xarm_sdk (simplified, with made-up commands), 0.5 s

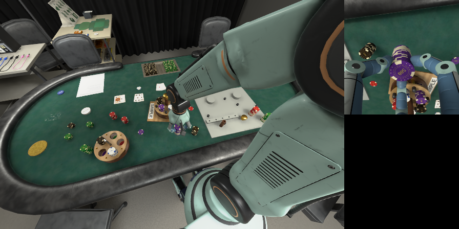R 279 28 950, -1 -2 -100, 74 68 -1, 33, tips 0 -24 145, 21 13 146, -22 13 146. Base. Camera 39 179 1477, 51 -25 -83, -44 -90 0
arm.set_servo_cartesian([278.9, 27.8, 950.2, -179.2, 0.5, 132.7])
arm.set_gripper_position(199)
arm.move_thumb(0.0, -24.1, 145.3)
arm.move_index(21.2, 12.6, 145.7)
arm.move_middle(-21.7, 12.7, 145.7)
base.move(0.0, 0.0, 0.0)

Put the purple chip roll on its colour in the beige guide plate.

arm.set_servo_cartesian([307.5, 152.0, 957.9, -179.5, 0.1, 149.2])
arm.set_gripper_position(111)
arm.move_thumb(0.0, 3.8, 129.7)
arm.move_index(-14.3, -8.3, 118.3)
arm.move_middle(15.3, -7.3, 118.7)
base.move(0.1, -0.1, 0.0)
